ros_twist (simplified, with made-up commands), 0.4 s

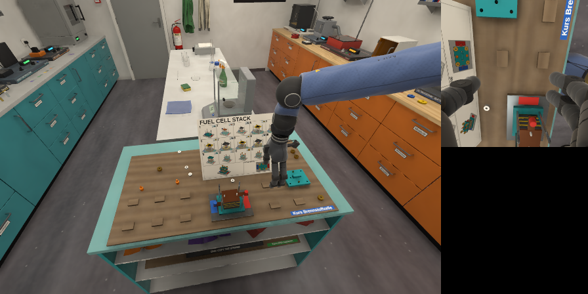R 633 -252 153, 0 -1 -100, -100 -7 0, 101, tips 0 -63 176, 15 61 178, -15 61 178. Base. Head -4 42. Camera 140 -12 756, 74 -4 -67, -6 -100 0

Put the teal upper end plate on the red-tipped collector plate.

twist: {linear: {x: 0.072, y: -0.203, z: -0.073}, angular: {x: 0.01, y: -0.01, z: 0.03}}
gripper: {position: 0.102}
thumb: {thumb_x: 0.000, thumb_y: 0.000, thumb_z: 0.000}
index: {index_x: 0.000, index_y: 0.000, index_z: 0.000}
middle: {middle_x: 0.000, middle_y: 0.000, middle_z: 0.000}
cmd_vel: {linear: {x: 0.000, y: 0.000}, angular: {z: 0.000}}
head: {pan: 0.00, tilt: 0.00}
